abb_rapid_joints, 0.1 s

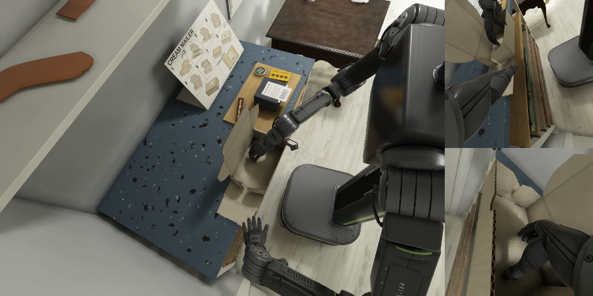R joints 11 18 -54 101 9 -56 11, 388 24 814, 6 -4 -100, 70 71 1, 70, tips 11 -3 104, 18 81 105, 3 78 105, -10 81 102, -23 81 89. L joints -24 50 8 108 71 -73 -65, 313 371 861, -8 20 -98, -35 91 22, 25, tips 47 -88 62, 22 -121 81, 3 -129 85, -15 -122 82, -34 -104 71. Torso joints 834. Base. Camera 313 391 1759, 25 -34 -91, -94 -31 -14
T_ROB_R: MoveAbsJ [10.8,17.5,-54.1,100.8,8.6,-56.4,10.7], vmax, fine, tool0;
T_ROB_R: g_MoveTo 70.0;
T_ROB_R: Set_thumb [10.6,-3.0,104.4];
T_ROB_R: Set_index [18.2,81.0,104.9];
T_ROB_R: Set_middle [3.3,78.2,104.7];
T_ROB_R: Set_ring [-10.4,81.0,102.4];
T_ROB_R: Set_little [-23.3,81.3,89.2];
T_ROB_L: MoveAbsJ [-23.8,49.9,8.1,108.0,70.9,-72.7,-64.8], vmax, fine, tool0;
T_ROB_L: g_MoveTo 24.9;
T_ROB_L: Set_thumb [47.1,-87.5,62.0];
T_ROB_L: Set_index [22.2,-120.9,81.3];
T_ROB_L: Set_middle [3.4,-129.1,85.3];
T_ROB_L: Set_ring [-14.9,-121.9,81.7];
T_ROB_L: Set_little [-33.8,-103.5,71.3];
Set_torso [833.6];
Set_base [0.0,0.0,0.0];

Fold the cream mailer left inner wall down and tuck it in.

T_ROB_R: MoveAbsJ [10.6,17.5,-54.2,99.4,8.5,-55.3,10.6], vmax, fine, tool0;
T_ROB_R: g_MoveTo 67.6;
T_ROB_R: Set_thumb [12.6,0.0,104.7];
T_ROB_R: Set_index [17.9,79.0,105.6];
T_ROB_R: Set_middle [3.0,79.7,105.6];
T_ROB_R: Set_ring [-10.3,80.4,102.3];
T_ROB_R: Set_little [-23.4,81.4,89.3];
T_ROB_L: MoveAbsJ [-30.1,47.6,11.8,106.8,73.7,-66.2,-66.6], vmax, fine, tool0;
T_ROB_L: g_MoveTo 24.6;
T_ROB_L: Set_thumb [47.1,-87.8,62.1];
T_ROB_L: Set_index [22.2,-121.0,81.1];
T_ROB_L: Set_middle [3.3,-129.2,84.9];
T_ROB_L: Set_ring [-15.0,-121.2,82.1];
T_ROB_L: Set_little [-33.5,-103.5,71.1];
Set_torso [832.7];
